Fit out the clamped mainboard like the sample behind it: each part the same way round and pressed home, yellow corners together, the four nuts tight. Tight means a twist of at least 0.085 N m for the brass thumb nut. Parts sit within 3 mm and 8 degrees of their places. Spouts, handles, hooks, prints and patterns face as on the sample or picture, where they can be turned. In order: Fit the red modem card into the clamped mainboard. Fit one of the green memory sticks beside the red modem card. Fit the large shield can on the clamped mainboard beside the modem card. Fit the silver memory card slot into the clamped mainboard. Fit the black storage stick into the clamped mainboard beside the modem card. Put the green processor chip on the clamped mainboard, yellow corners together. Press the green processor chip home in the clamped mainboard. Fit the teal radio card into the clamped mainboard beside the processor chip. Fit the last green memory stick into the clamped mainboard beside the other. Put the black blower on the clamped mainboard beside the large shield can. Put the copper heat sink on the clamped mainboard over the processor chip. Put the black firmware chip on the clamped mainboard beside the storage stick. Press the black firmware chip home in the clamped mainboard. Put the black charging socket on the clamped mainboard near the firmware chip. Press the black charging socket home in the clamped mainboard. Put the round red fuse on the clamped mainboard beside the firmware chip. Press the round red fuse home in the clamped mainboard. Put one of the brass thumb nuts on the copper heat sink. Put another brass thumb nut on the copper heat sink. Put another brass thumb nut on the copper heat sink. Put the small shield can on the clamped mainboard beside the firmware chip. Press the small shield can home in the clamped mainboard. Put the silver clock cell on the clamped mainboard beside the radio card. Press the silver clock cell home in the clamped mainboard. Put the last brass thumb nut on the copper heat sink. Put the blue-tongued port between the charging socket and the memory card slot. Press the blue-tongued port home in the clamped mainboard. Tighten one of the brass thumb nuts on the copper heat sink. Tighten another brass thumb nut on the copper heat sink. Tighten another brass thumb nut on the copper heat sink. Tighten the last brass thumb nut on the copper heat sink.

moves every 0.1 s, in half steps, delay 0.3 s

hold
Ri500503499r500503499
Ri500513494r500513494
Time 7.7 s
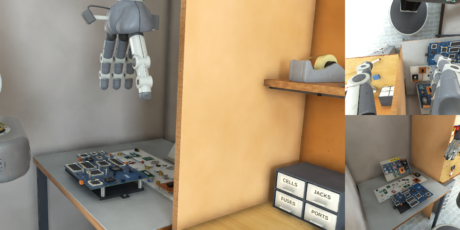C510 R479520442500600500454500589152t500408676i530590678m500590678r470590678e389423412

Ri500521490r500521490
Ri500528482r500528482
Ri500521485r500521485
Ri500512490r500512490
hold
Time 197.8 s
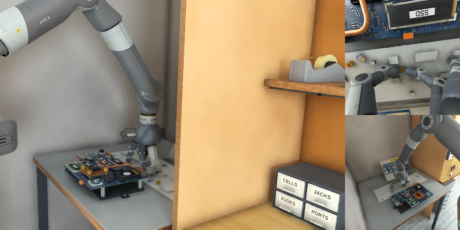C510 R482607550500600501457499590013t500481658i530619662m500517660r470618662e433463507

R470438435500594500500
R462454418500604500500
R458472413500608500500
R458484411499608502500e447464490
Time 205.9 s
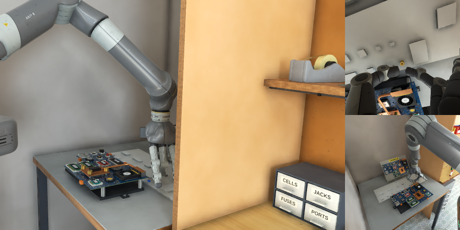C510 R493599521499600499528500404013t500481658i530624657m500517660r470625657e416469523

hold
R500512500
R500524500
R500528500
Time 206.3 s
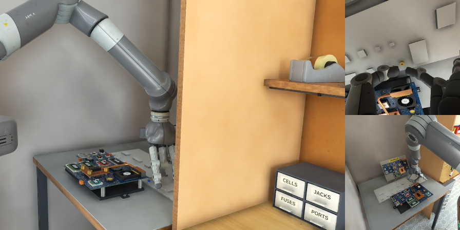C510 R493599521500600500527500404013t500481658i530624657m500517660r470625657e415468523

R500524500
R500518500
R500510500
R500504500
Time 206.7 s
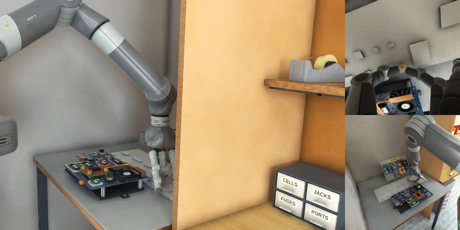C510 R493603521500600500528500404013t500481658i530624657m500517660r470625657e417471524

hold
R500500500
hold
Rt500504500m500495500
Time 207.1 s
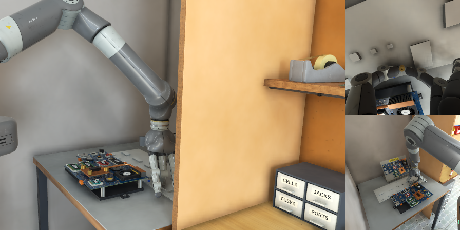C510 R493606521500600500528500404013t500481658i530624657m500517660r470625657e418472525

Rt500505500
Rt500505500m500495500
Rt500504500m500494500
Rt500500499m500498499
Ri500496503m500497498r500498502
Ri500494505r500496503
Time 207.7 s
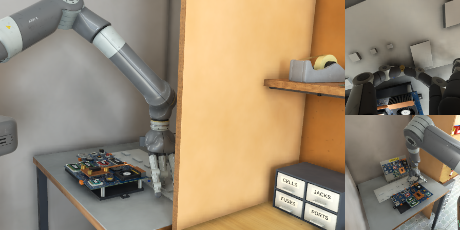C510 R493606521500600500528500404006t500484658i530624657m500513661r470625657e418472524

Ri500494505r500496504
Ri500495504m500499499
Rr500495504
Rr500497502
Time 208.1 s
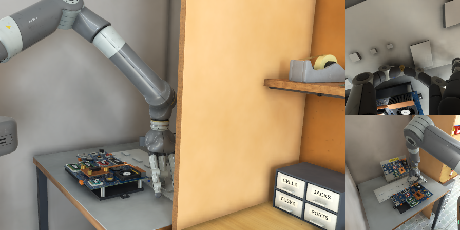C510 R493606521500600500528500404006t500483658i530621660m500512660r470623658e418472524

R500498500
R500484500500496500500t500502499i500499501m500498499r500498502
R496466500500490500500
R480446501500476500500
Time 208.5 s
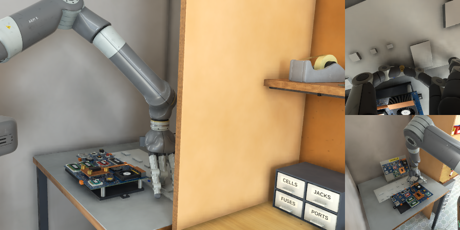C510 R493606521500600500528500404006t500483658i530617663m500512660r470618663e418472524

R460434503500460500500r500502498
R427436503500442500500
R400450504499430502500
R384468506499424502500
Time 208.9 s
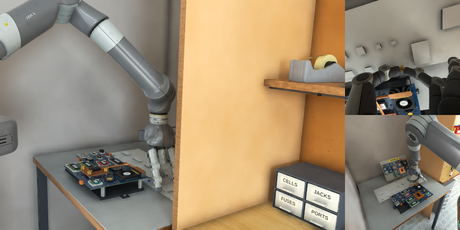C510 R491599521500600500537500407006t500483658i530616664m500512660r470617664e415466522

R379482507499422502500
R383492508499428502500
R393498507499438502500
R417502503499454502500
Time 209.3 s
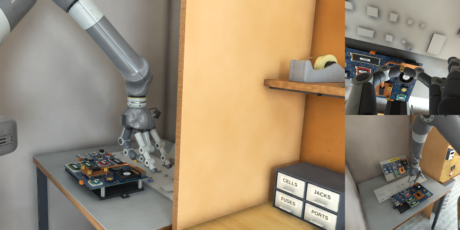C510 R471588522500600500577500436006t500483658i530616664m500512660r470615665e402449512

R444502502499472502500
R473500501499486502500
R492500502
hold
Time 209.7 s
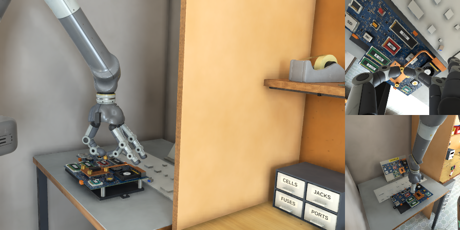C510 R449587523501600500598499478006t500483658i530616664m500512660r470615665e392439502

hold
R501508498
R501518498500502500500
R501520498
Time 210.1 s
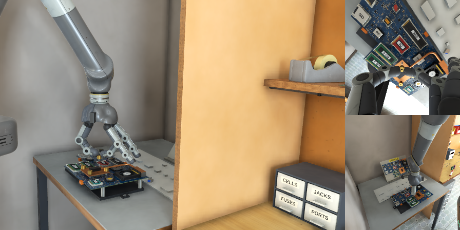C510 R445587524500600500599500485006t500483658i530616664m500512660r470615665e391438501

R500518500
R500512500
R500508500
R500506500
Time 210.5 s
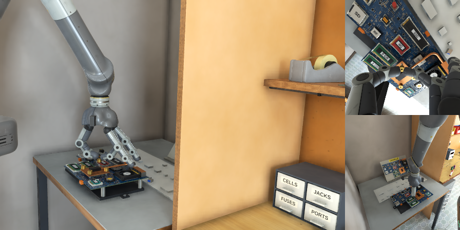C510 R445590523500600499599500484006t500483658i530616664m500512660r470615665e392439503

R500506500
R500506500
R500506500
hold
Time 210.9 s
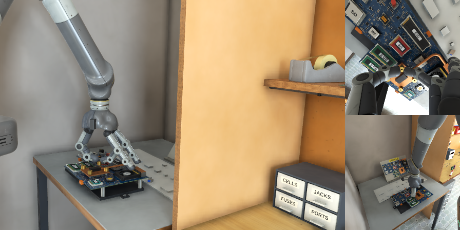C510 R445592523500600500599500484006t500483658i530616664m500512660r470615665e393441505

hold
R500500500
hold
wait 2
Rt500501500m500499500r500503498
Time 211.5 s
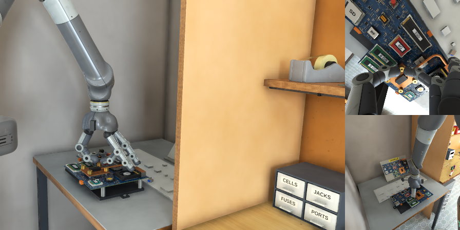C510 R445593523500600500599500484006t500483658i530616664m500512660r470615665e394441505

Rt500501500m500499500r500501500
Rt500499500m500501500
Rt500497500m500503500r500499501
Rt500495500m500505500
Rt500495500i500503498m500507500r500504497
Rt500496500i500506495r500507495
Ri500507495m500504500r500507494
Ri500505495r500506495
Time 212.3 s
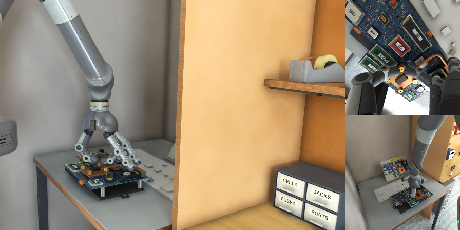C510 R445593523500600500599500484010t500481658i530616664m500514660r470615665e394441505

Ri500504497r500505496
hold
R501498498r500501499
R501492498
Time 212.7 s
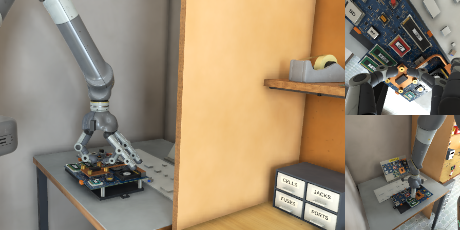C510 R445593523500600500599500484019t500478658i530622659m500520660r470622660e394441505

R500482500500502500500
R512472500503510499500r500502498
R536468500503520499500
R563474503504530500500
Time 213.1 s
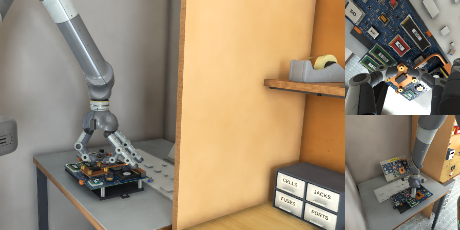C510 R445592523500600500599500484020t500477658i530625657m500520660r470623659e394441505

R586490503507542500500
R602506501508552498500
R605522499510556499500
R600534500510554499500
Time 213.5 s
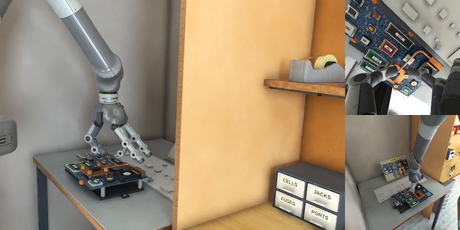C510 R455586524501600503594500466020t500477658i530624657m500520660r470623659e394439503

R587544502509548501500
R570548502507540500500
R547542502506528499500
R526530500506516499500
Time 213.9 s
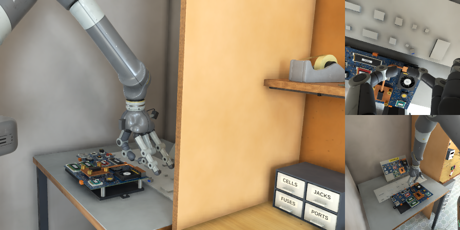C510 R477591524503600508573504431020t500477658i530624657m500520660r470623659e407448509

R509514501
hold
hold
hold
